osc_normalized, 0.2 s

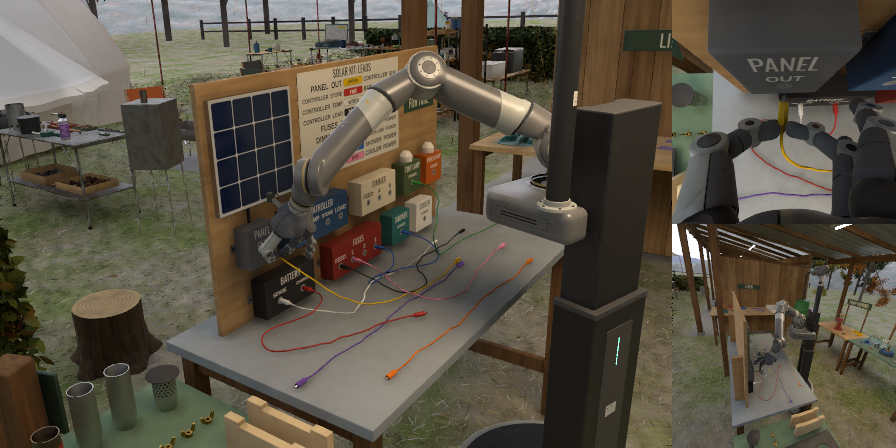R 452 625 220, 50 12 -86, 23 -97 -1, 5, tips 0 -17 159, 30 94 177, 0 12 162, -30 94 177. Base. Camera -923 1364 851, 78 -53 -33, -57 -82 -4

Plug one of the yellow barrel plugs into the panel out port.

[0.013, 0.003, -0.001, -0.008, 0.013, 0.000, 1.00, 0.000, 0.000, 0.000, 0.000, 0.000, 0.000, 0.000, 0.000, 0.000, 0.000, 0.000, 0.000, 0.000, 0.000, 0.000]
